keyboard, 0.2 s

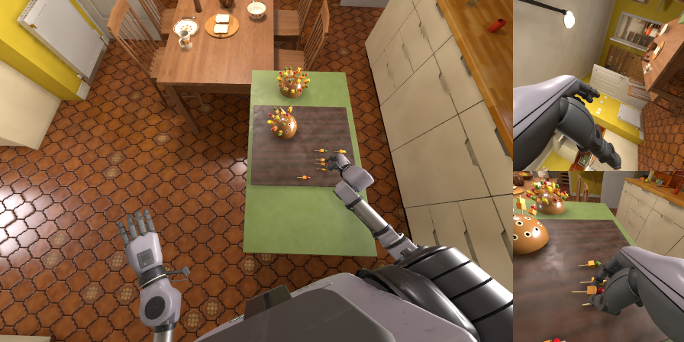R 331 773 290, -42 90 15, 54 11 83, 2, tips 15 33 124, 21 57 125, 5 44 65, -12 41 57, -27 38 53. L -355 580 -4, -63 61 49, -1 62 -78, 96, tips 15 12 123, 26 -105 124, 5 -106 125, -16 -106 122, -40 -102 103. Base. Camera 840, 0 95 31, 100 0 0

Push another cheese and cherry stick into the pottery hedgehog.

R> a12 r14 w38 q7 l3 x2 middle 0 1 -2 ring 0 1 -1 little 0 1 -1
